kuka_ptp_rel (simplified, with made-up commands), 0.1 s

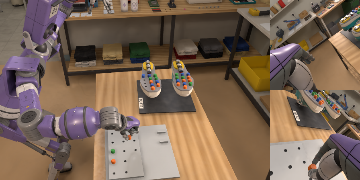R joints 114 79 -71 77 113 -71 -47, 533 -447 89, 2 2 -100, 74 67 3, 4, tips 15 33 124, 16 61 125, 6 44 65, -10 42 57. L joints 159 70 -67 105 95 -110 35, 421 331 358, 0 0 -100, -100 0 0, 96, tips 15 12 123, 21 -106 124, 4 -106 125, -13 -107 122. Torso joints 301. Base. Camera 494 -1205 911, 7 79 -60, 100 -10 -1

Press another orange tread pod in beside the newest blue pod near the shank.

R: PTP_REL {A1 0.94, A2 -1.66, A3 0.52, A4 2.18, A5 -2.01, A6 0.04, A7 4.30}
R: GRIP(0.0)
